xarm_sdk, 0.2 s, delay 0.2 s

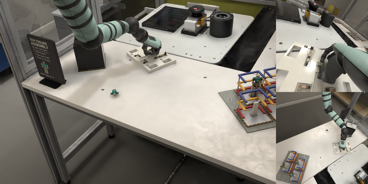R 560 30 24, 9 15 -98, 75 -66 -4, 2, tips 15 33 108, 22 57 109, 5 45 63, -12 43 55, -28 40 51. Base. Camera -649 -757 847, 65 48 -59, 55 -83 -8
arm.set_servo_cartesian([560.1, 30.3, 23.7, -177.9, -9.8, 48.5])
arm.set_gripper_position(22)
arm.move_thumb(15.3, 33.4, 107.6)
arm.move_index(21.7, 56.7, 109.3)
arm.move_middle(5.0, 45.1, 62.8)
arm.move_ring(-11.8, 43.2, 55.3)
arm.move_little(-27.8, 40.2, 50.5)
base.move(0.0, 0.0, 0.0)

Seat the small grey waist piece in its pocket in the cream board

arm.set_servo_cartesian([560.9, 30.0, 16.4, -177.9, -9.9, 48.4])
arm.set_gripper_position(0)
arm.move_thumb(16.5, 39.2, 105.4)
arm.move_index(21.8, 50.8, 106.0)
arm.move_middle(5.0, 45.2, 62.8)
arm.move_ring(-11.6, 42.8, 55.6)
arm.move_little(-27.6, 40.3, 50.5)
base.move(-0.1, 0.0, 0.0)
